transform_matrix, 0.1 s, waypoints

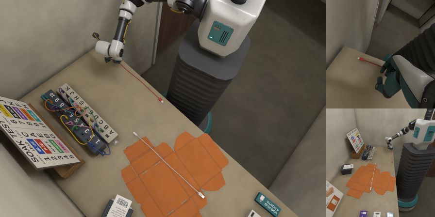R 176 -523 855, 15 -28 -95, -88 39 -26, 3, tips 18 34 106, 18 60 108, 6 44 74, -10 40 66, -22 40 59. Base. Camera 819 22 2041, -40 -10 -91, -46 88 11
matrix: -0.445 -0.883 0.151 0.176 -0.876 0.394 -0.277 -0.523 0.185 -0.255 -0.949 0.855; gripper: 0.003; thumb: 0.018 0.034 0.106; index: 0.018 0.060 0.108; middle: 0.006 0.044 0.074; ring: -0.010 0.040 0.066; little: -0.022 0.040 0.059
base: 0.000 0.000 0.000

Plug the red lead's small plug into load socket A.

matrix: -0.342 -0.939 0.020 0.142 -0.898 0.321 -0.301 -0.548 0.277 -0.121 -0.953 0.871; gripper: 0.004; thumb: 0.018 0.033 0.106; index: 0.018 0.059 0.108; middle: 0.006 0.043 0.074; little: -0.021 0.039 0.059
